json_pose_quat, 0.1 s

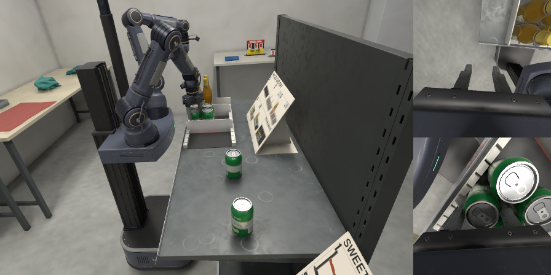R 299 63 93, 1 0 -100, 70 71 0, 65. L 229 473 275, 0 0 -100, 1 -100 0, 40. Base. Camera 442 -1154 652, -6 86 -50, 100 3 -7
{"right": {"position": [0.299, 0.063, 0.093], "rotation": [0.006, 0.381, 0.925, 0.000], "gripper": 0.065}, "left": {"position": [0.229, 0.473, 0.275], "rotation": [0.001, 1.000, 0.004, 0.000], "gripper": 0.040}, "base": [0.000, 0.000, 0.000]}

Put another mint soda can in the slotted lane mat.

{"right": {"position": [0.298, 0.063, 0.090], "rotation": [0.000, 0.380, 0.925, -0.002], "gripper": 0.055}, "left": {"position": [0.228, 0.473, 0.275]}}
